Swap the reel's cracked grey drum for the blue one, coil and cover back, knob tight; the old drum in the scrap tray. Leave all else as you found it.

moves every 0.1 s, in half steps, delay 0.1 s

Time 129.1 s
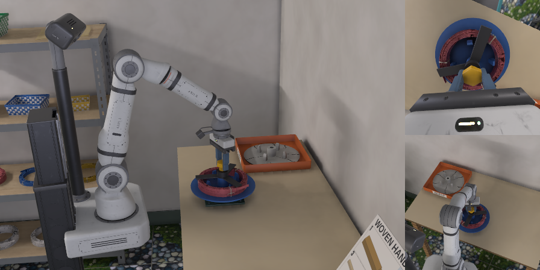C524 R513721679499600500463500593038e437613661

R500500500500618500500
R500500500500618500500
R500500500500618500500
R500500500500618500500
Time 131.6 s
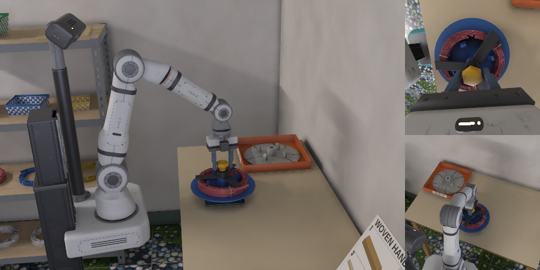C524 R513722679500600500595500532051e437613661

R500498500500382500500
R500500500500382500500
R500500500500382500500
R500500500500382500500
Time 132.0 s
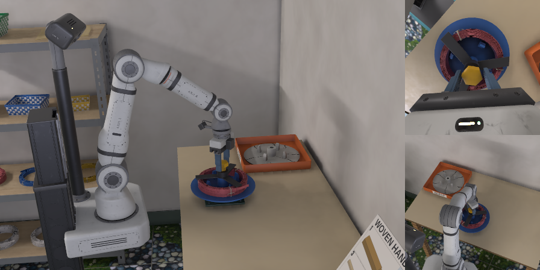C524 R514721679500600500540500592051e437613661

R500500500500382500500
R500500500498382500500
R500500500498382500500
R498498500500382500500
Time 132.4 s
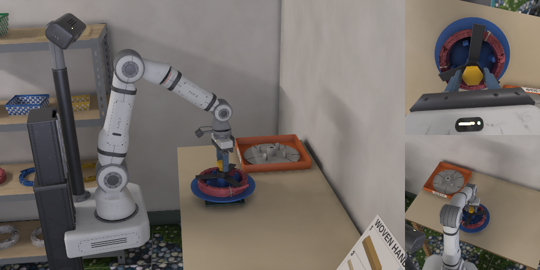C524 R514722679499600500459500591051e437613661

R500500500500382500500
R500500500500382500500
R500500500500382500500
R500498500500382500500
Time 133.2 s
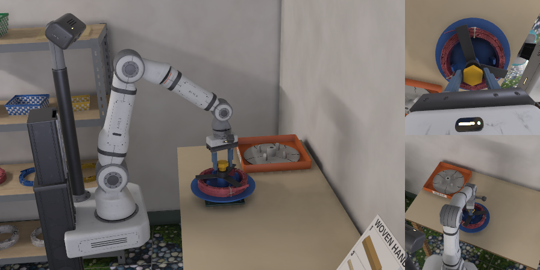C524 R513721679499600500413499450051e437613661

R500500500500400498500
R500500500500422500500
R500500500500454500500
R500500500500482500500
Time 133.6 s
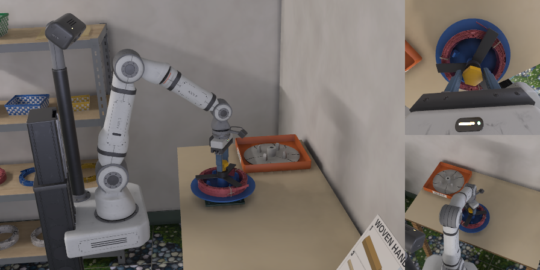C524 R513721679500600500466500406051e437613661

hold
R500498500500500500460
R500500500500500500460
R500500500500500500460
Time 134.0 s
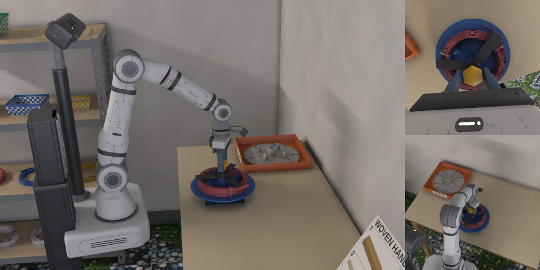C524 R514721679500600500474500403050e437613661

R500500500500502500460
hold
hold
hold
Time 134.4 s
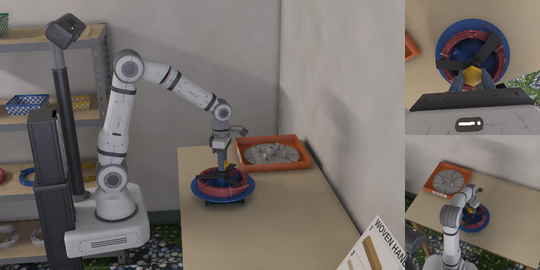C524 R513721679500600500474500404038e437613661

hold
R500500502500546500500
R500500502500592500500
R500500502500616500500
R500500502502620500500
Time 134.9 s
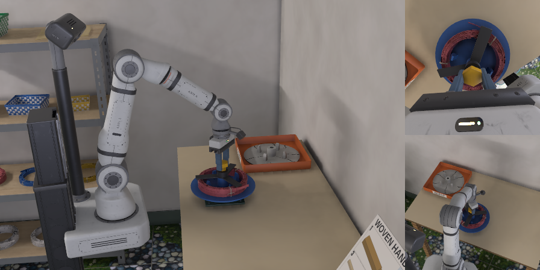C524 R513721679500600500438500421038e437613661

R500500502502620500500
R500500502502620500500
R500500502502620500500
R500500502502620500500
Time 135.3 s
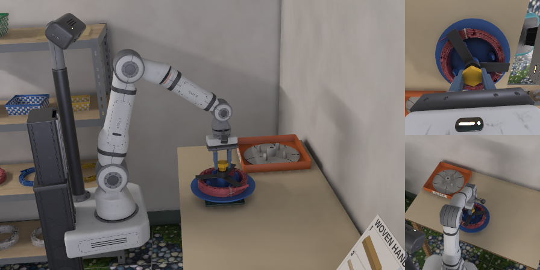C524 R513721679500600500400500493038e437613661

R500500502502620500500
R500500502502620500500
R502500502502618498500
R502500502502618498500
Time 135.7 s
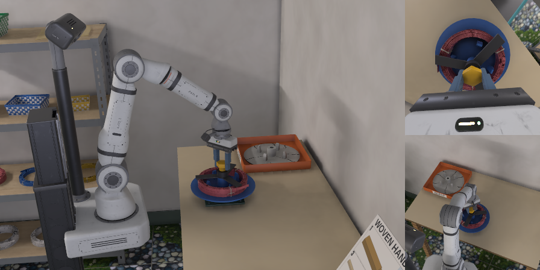C524 R513721679499600500429500570038e437613661

R502500502502618498500
R502500502500618498500
R502500502500618498500
R502500502500618498500
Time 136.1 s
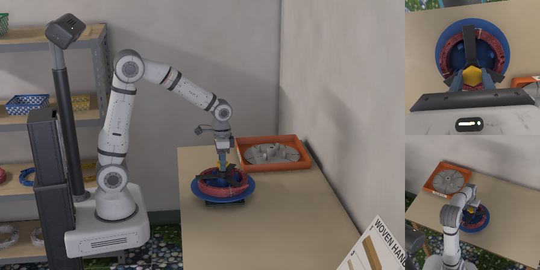C524 R513722679499600500504500600038e437613661

R502500502500618498500
R502500500500618498500
R502500500500618498500
R502500500500618498500
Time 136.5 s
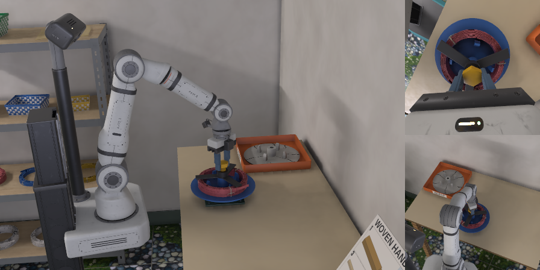C524 R513722679499600500576501564038e437613661

R502500500500618498500
R502500500500618498500
R500500500500618500500
R500500500500616500500
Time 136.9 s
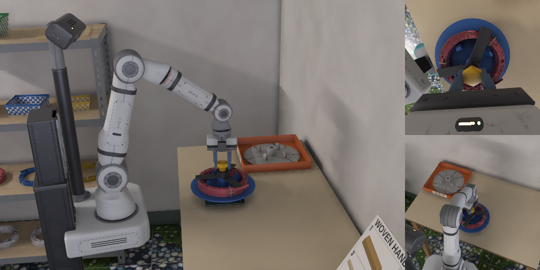C524 R513722679499600500599501487038e437613661

R500500500500602500500
R500500500500580500513
R500500500500546500500
R500500500500518500500
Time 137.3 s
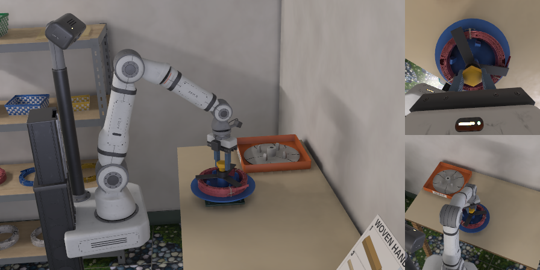C524 R513722679500600500571501429038e437613661

hold
hold
hold
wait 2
R500500500500454500500
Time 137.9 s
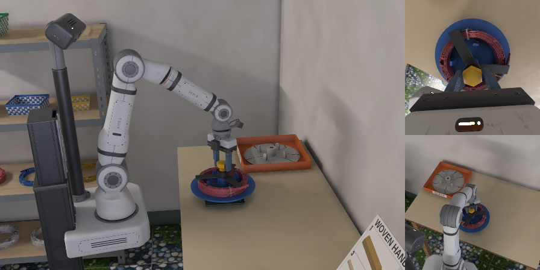C524 R513722679500600500568501427051e437613661

R500500500500408500500
R500500500500384500500
R500500500500382500500
R500500500500382500500
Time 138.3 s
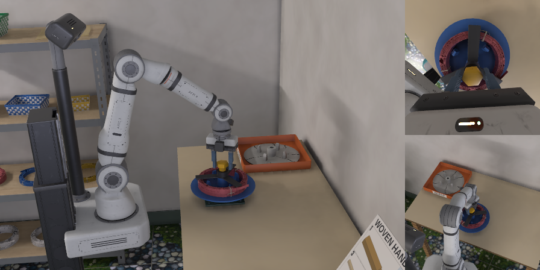C524 R513722679499600500598501480051e437613661

R500500500500382500500
R500498500500382498500
R500498500500382498500
R498500500498382500500
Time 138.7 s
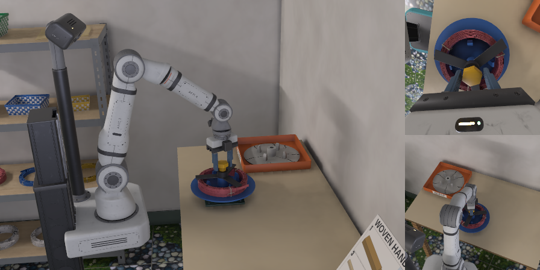C524 R514722679500600500581500559051e437613661

R500500500498382500500
R500500500500382500500
R500498500500382500500
R500500500500382500500
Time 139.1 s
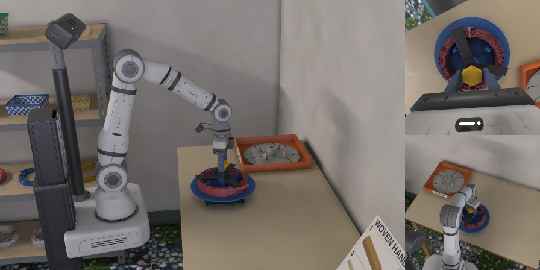C524 R513722679500600500510500599051e437613661

R500500500500382500500
R500500500498382500500
R500500500498382500500
R500500500500382500500
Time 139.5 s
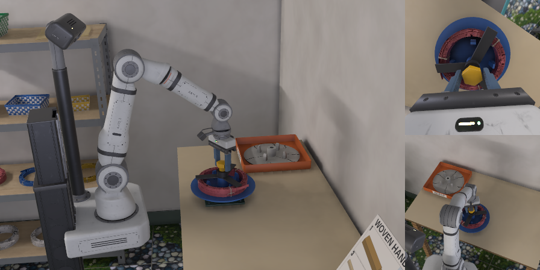C524 R513722679500600500433500574051e437613661

R500500498500382500500
R500498500500382500500
R500498502500382500500
R500500500500382500500
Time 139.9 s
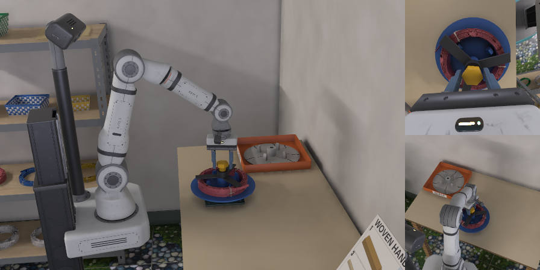C524 R514722679500600500400500500051e437613661

R500500500500382500500
R500500500500382500500
R500500500500386498500
R500500500500400498500
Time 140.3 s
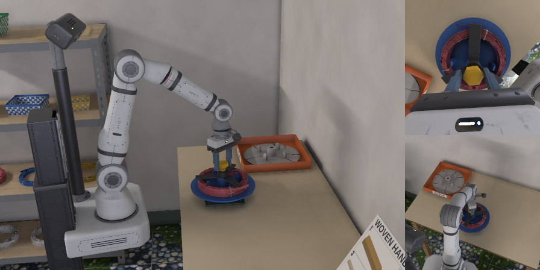C524 R514722679499600500433500426051e437613661

R498498500500422500500
R500498500500456500500
R500500500500484500500
hold
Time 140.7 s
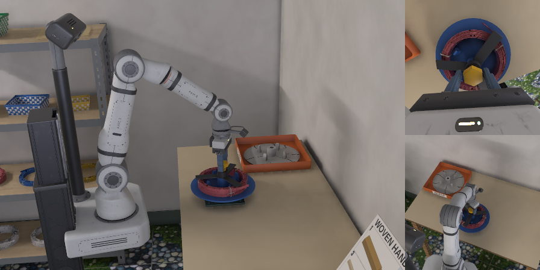C524 R514722679500600500473500404051e437613661

R500500500500500500460
R500500500500500500460
R500500500500500500460
R500500500500500500460
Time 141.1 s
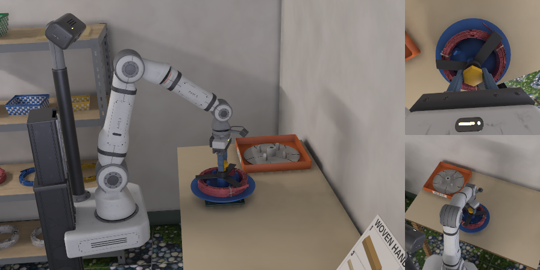C524 R513722679500600500473500404041e437613661

R500500502500500500490
R500500502500500500490
R500500502500500500490
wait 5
R500500502500544500500
R500500502500588500500
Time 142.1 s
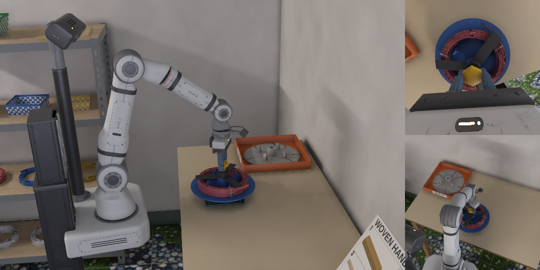C524 R513722679500600500471500404038e437613661

R500500502500612500500
R500500502500614500500
R500500502500614500500
R500500502500614500500
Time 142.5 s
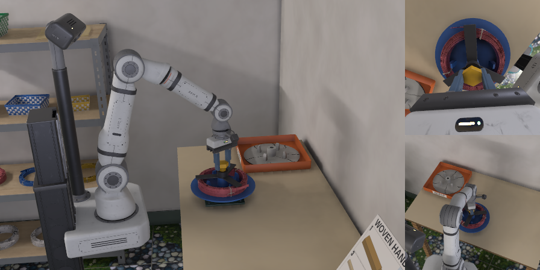C524 R513722679500600500413500451038e437613661

R500500502500614500500
R500500502500614500500
R500500502500614500500
R500500502500614500500
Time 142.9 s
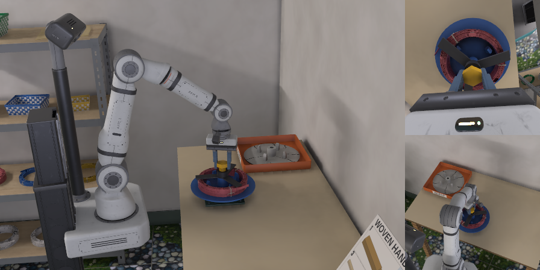C524 R513722679499600500404500527038e437613661

R502500502500614500500
R502500502500614500500
R502500502500614500500
R502500502500614500500
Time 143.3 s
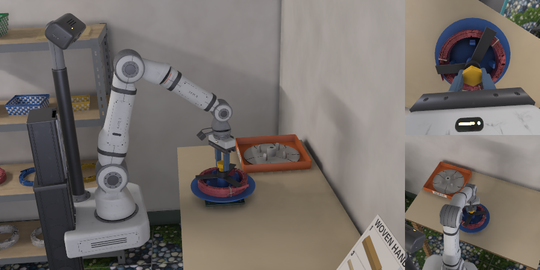C524 R513722679499600500452500588038e437613661

R502500502500614500500
R502500502500614498500
R502500502500614498500
R502500502500612500500
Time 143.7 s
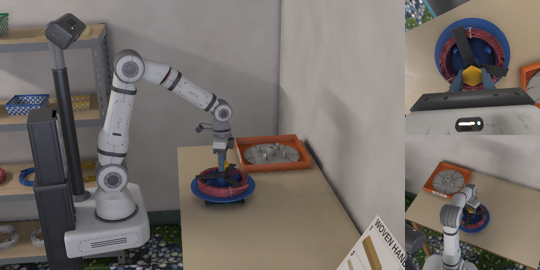C524 R513722679499600500529500596038e437613661

R502500502500596500500
R502500502500580498500
R502500502500568498500
R502500502500564500500
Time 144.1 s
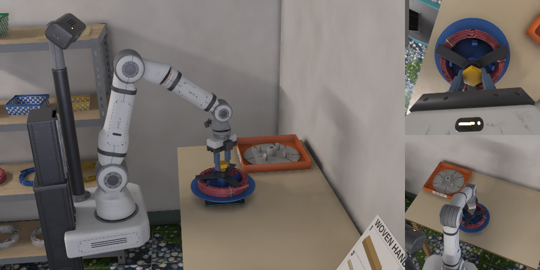C524 R513722679499600500580501559038e437613661

R502500500500554500500
R502500500500544500500
R502500500500534500500
R502500500500528500500
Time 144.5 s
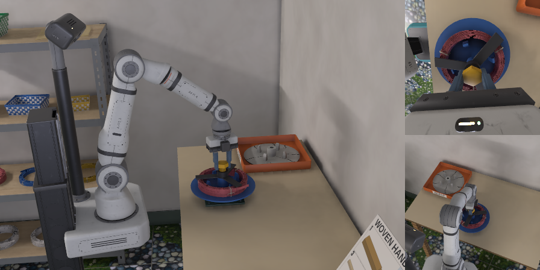C524 R513722679499600500596501528038e437613661

R502500500500524500500
R502500500500524500500
R502500500500524500500
R500500500500524500500
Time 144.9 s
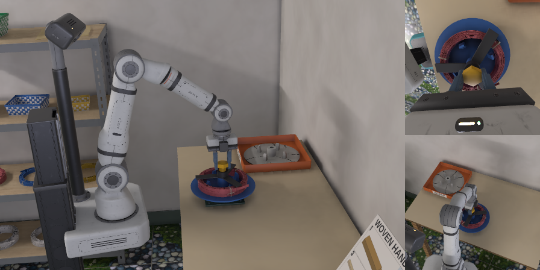C524 R513722679499600500599501512038e437613661

R500500500500524500500
R500500500500524500500
R500500500500520500500
R500500500500514500500
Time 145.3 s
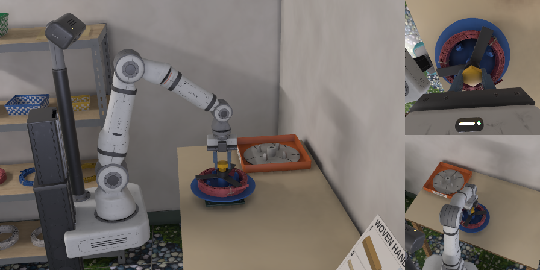C524 R513722679499600500600501498038e437613661

R500500500500512500500
R500500500500512500500
R500500500500512500500
R500500500500512500500
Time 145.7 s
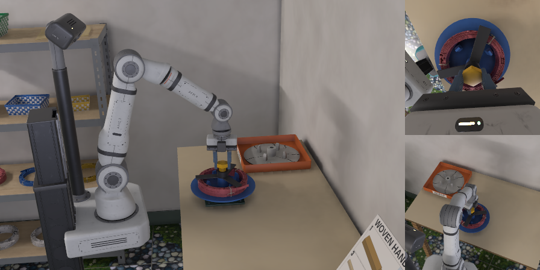C524 R513722679499600500600501492038e437613661

R500500500500498500500
hold
hold
hold
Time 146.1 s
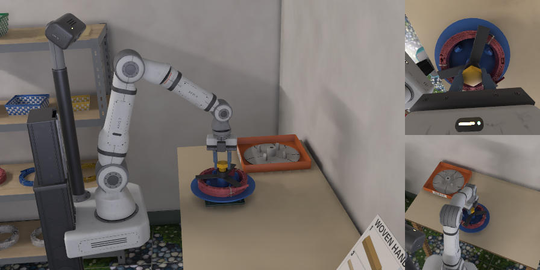C524 R513722679499600500600501491038e437613661

hold
R500500500500496500522
hold
hold
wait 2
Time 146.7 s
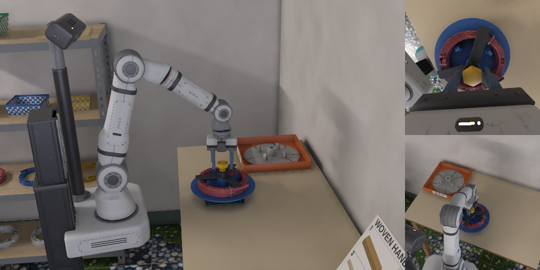C524 R513722679499600500600501492059e437613661

hold
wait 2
R500484500500500500540
R500468500500500500540
R500448502506502498540
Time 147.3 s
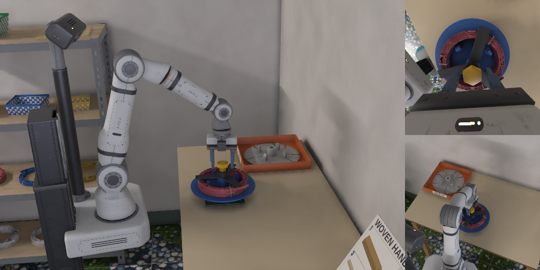C524 R513720679499600500600501492066e437613661

R498440502512504498539
R498444504524506497500
R496456506532506497500
R496464508536508497500
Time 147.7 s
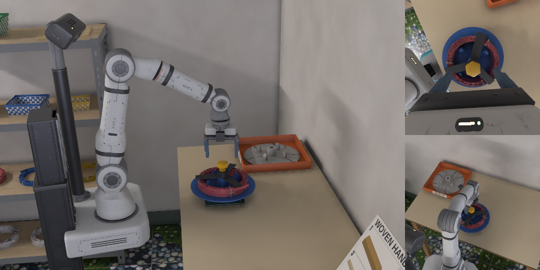C524 R513709680501599512599500489100e430611659

R494464508536508495500
R492464506536508495500
R490462504536508495500
R488464504536508495500
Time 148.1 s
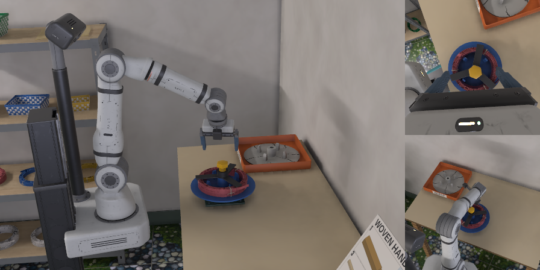C524 R512702681506593536599500484110e423611656

R488464504536508493500
R486464504536508493500
R484464502536508493500
R484464502536508491500
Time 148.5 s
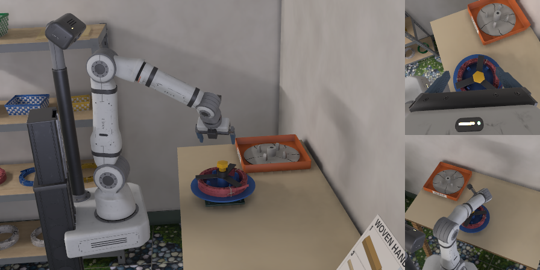C524 R509694682513580558598500478110e417610655

R484466502534508491500
R484472500524506493500
R486480498514504496500
R492488500
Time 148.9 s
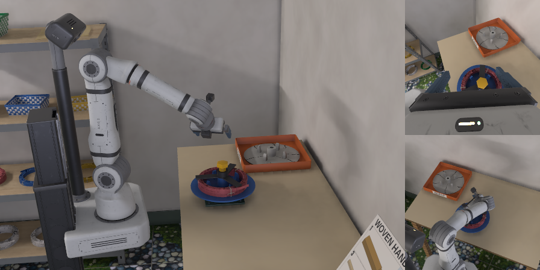C524 R506688682521566572596500473110e411610656

R498496500502500500500
hold
hold
hold
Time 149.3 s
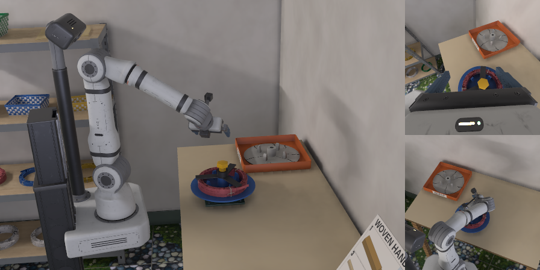C524 R505687682521565573596500473110e410610656

hold
hold
hold
hold
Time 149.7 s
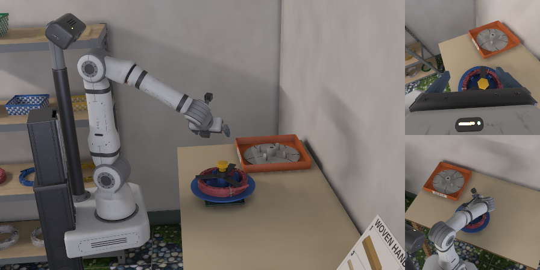C524 R505687682521565573596500473110e410610656

hold
hold
hold
hold
